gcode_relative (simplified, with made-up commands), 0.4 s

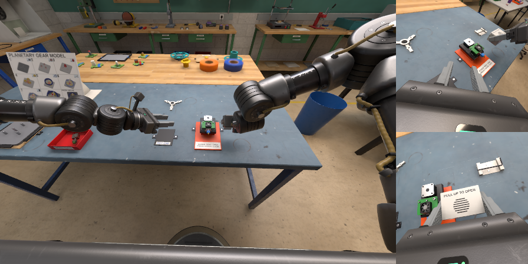R 581 -146 99, 71 -1 -71, -1 -100 0, 77. L 542 140 140, 55 -66 -50, -77 -64 0, 41. Base. Head 1 48. Camera 129 1 522, 68 2 -74, 3 -100 0

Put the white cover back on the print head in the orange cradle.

T1 G91 G1 X19.1 Y82.7 Z3.1 A0.0 B0.0 C0.0 S67.5
T2 G91 G1 X0.0 Y0.0 Z0.0 A0.0 B0.0 C0.0 S41.7
